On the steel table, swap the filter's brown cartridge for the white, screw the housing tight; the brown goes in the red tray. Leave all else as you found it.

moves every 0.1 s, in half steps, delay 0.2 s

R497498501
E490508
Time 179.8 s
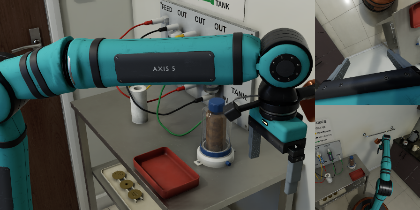C527 R549620410500600500466500594110

E465529
E430557
E398583
E381597
E383594
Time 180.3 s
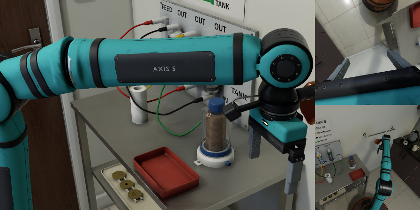C527 R549620410500600500466500594110

E406576
hold
hold
hold
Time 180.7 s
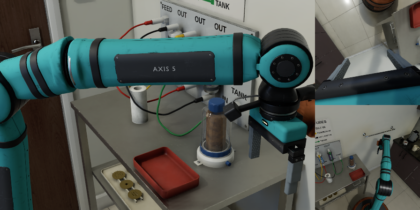C527 R549620410500600500466500594110

hold
hold
hold
hold
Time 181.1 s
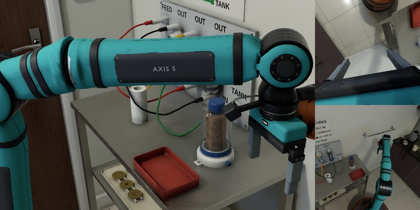C527 R549620410500600500466500594110

R492496533500516500500
R488496568500536500495
R482498614500558500500
R481498640500572500491
R479500657500582500500
R478498663500586498489
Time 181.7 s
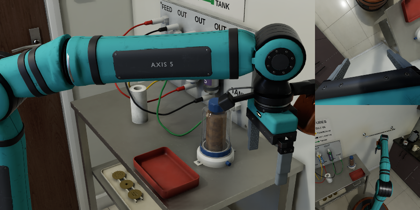C527 R547620419500600500483500598110

R477498664500586498500
R476498664502586500496
R476500665502586499500
R477500665503586501497
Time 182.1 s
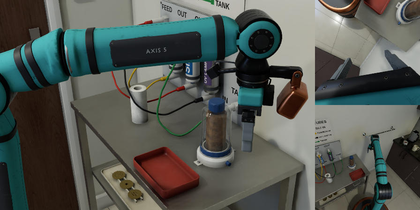C527 R544620450500600499538501592093

R477500664502586499500
R478500663503584500496
R478500662503584500500
R479498657502580501500
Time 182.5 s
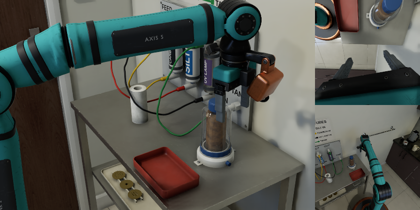C527 R540620475500600499575500566091

R483498632502570501500
R487498603502554501500
R491500564502536500500
R492498535502520500500
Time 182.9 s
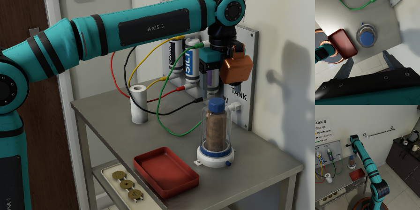C527 R537621502500600499597500523087

R496498516
hold
hold
R498498500500500500500
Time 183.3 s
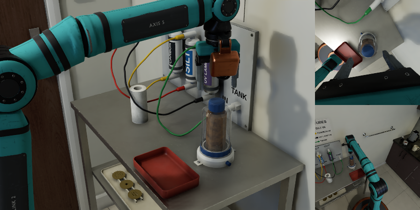C527 R536621511500600500600500506087

hold
hold
hold
hold
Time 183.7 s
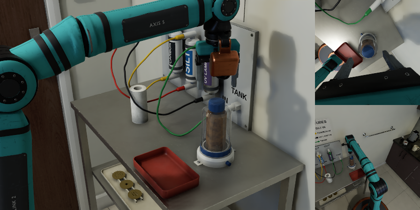C527 R536621511500600500600500506087

hold
R498496498
R498496496
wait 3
R498512498500524500493
R498530496500552500483
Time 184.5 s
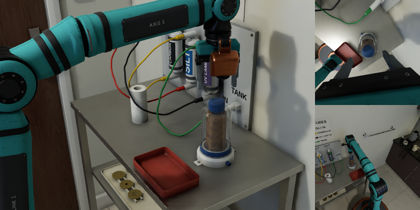C527 R536621511500600500600500506087

R498552494500584500500
R500562492500598500496
R499558494502592500500
R500546494502576499500
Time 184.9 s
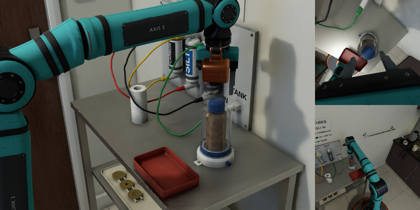C527 R536627510500600500597500474065

R498530496500548500500
R498516497500528500500
R499506498500512500500
R499500498500506500500
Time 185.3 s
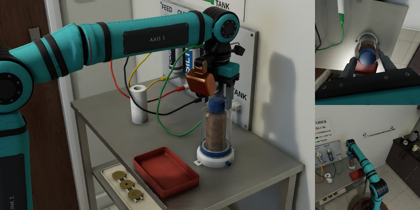C527 R536635510500600500576500435066

hold
hold
hold
hold
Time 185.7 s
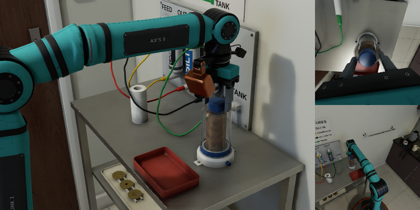C527 R536635510500600500574500433066

R500498500500500500460
R500498500500500500460
R500498500500500500460
R500498500501500499490
R500498500501496499490
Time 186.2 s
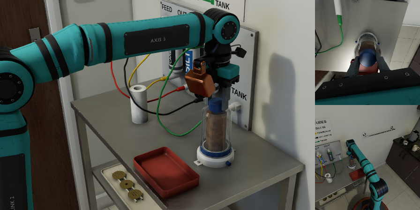C527 R536635510500600500574500433044

R500498500501472499490
R500498500500442500500
R500498500500404500500
R500498500500380500500
R500496500500366500500
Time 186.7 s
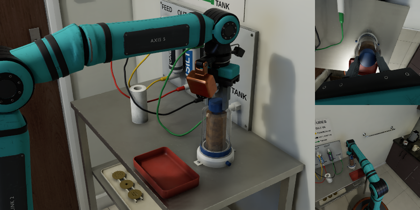C527 R536635510500600500582500443044

R498496501500364500500
R498496500500364500500
R498496500500364500500
R498496499500364500500
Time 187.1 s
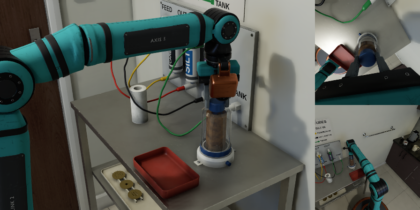C527 R536635510500600500597500524044

R498496499500366500500
R497496500500366500500
R497496500500366500500
R497496499500366500500
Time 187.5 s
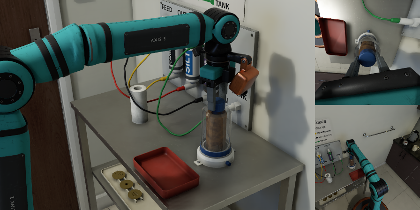C527 R536635510500600500549500587044

R498496498500366500500
R498496500500366500500
R498496500500366500500
R498496499500366500500
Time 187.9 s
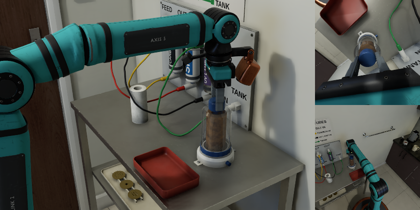C527 R536635510500600500480500598044

R498496499500366500500
R499498499500366500500
R499496498500366500500
R499496498500366500500
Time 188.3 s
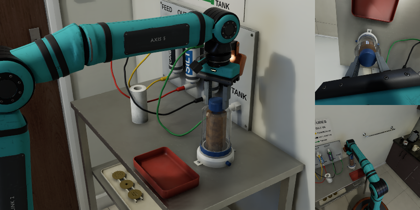C527 R536635510500600500410500544044

R498496498500366500500
R498496498500366500500
R499496498500366500500
R499496497500368500500
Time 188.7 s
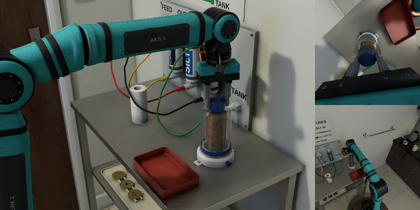C527 R536635510500600500403500475044

R498496499500380500500
R499498498500400500500
R499498498500436500500
R499498498500468500500
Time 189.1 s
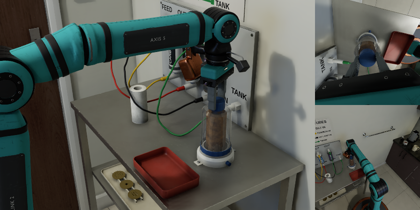C527 R536635510500600500457500410044

hold
hold
hold
R500498498500520500513
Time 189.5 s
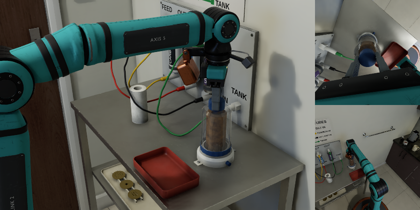C527 R536635510500600500477500403044

R500498498500544500500
R500498498500582500500
R497498499500610500500
R497498499500628500500
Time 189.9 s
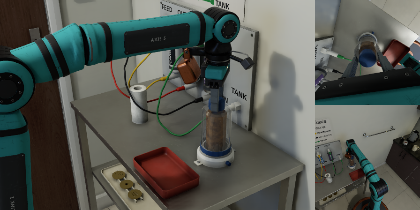C527 R536635510500600500456500410057

R497498500502634499500
R499498499501634499500
R498498499501636498500
R499498497500636500500
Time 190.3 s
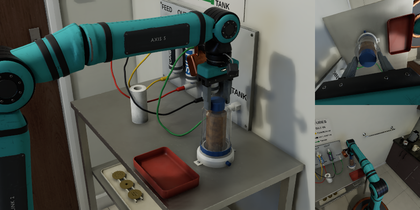C527 R536635510500600500405500468057

R498498500500636500500
R498498498500634500500
R498498499500634500500
R499498498500634500500
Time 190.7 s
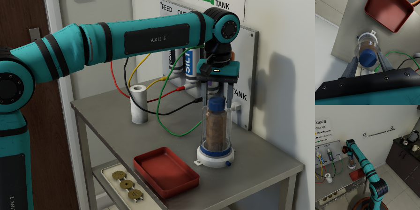C527 R536635510500600500408500538057

R499498498502634499500
R498498499501634498500
R498498499500634500500
R498498499500634500500
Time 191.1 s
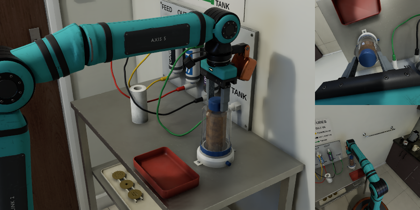C527 R536635510500600500473500596057

R500498500500634500500
R498498498500636500500
R497496499500636500500
R497498499500636500500
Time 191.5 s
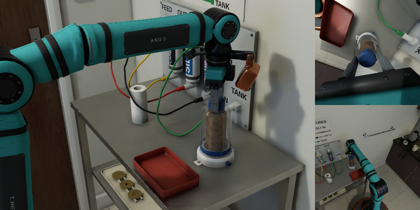C527 R536635510500600500543500590057

R499498499500634500500
R498498499500634500500
R498498499500630500500
R498498500500612500500
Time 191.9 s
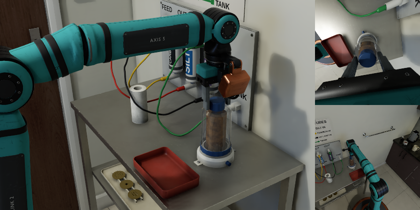C527 R536635510501600500595499530057

R498498500500586500460
R500498498500544502460
R499498498501502502460
R499496498501446502490
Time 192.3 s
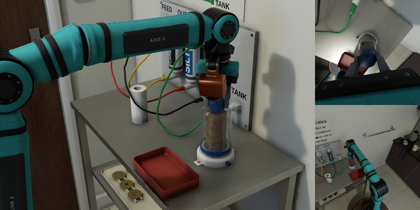C527 R536635510501600500594499467045

R499496498500402500490
R499496498500374500490
R500496498500364500500
R500496498500364500500
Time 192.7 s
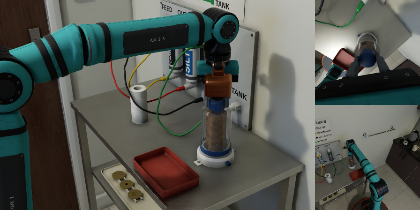C527 R536635510501600500600499509044

R499496498498364499500
R498496499498364499500
R498496499498364499500
R499496498499366498500
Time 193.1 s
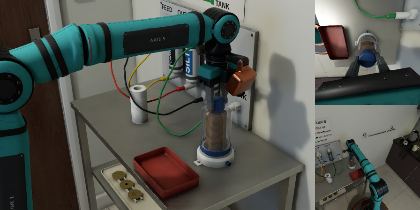C527 R536635510500600501561499579044

R499496498497366499500
R500496498498366499500
R500496498498366498500
R500496498498366498500
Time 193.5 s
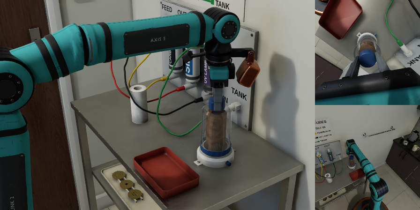C527 R536635510500600501485499599044

R499496497499366497500
R499496497499364497500
R499496499500364497500
R499496498501366497500
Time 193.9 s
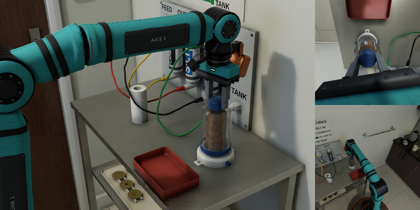C527 R536635510499600500424499565044

R499496498501366497500
R500496498500366498500
R500496498500364498500
R500496498500366498500
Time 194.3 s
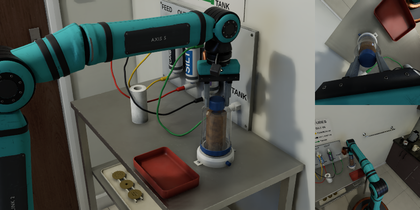C527 R536634510499600500401499489044

R499496497501368498500
R498496499501376498500
R499496499501392499500
R499496498502428499500
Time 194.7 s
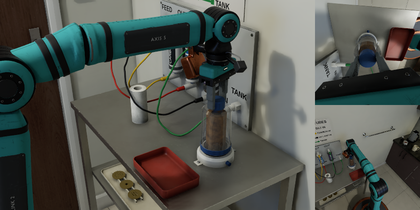C527 R536634510500600499447499415044

R499496498502464499500
hold
hold
hold
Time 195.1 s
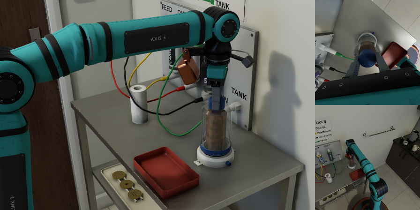C527 R536634510500600499476499403044

R500496498502520500513
R500496498502544500500
R499496498502582499500
R499496498502610499500
R499496498502630499500
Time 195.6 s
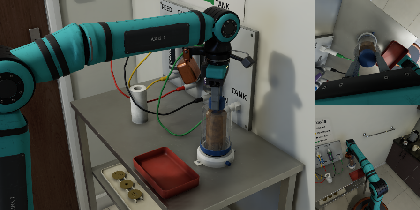C527 R536634510500600499468499405044

R499496498502636499500
R499498499501638499500
R498498499501636498500
R498498499501634498500
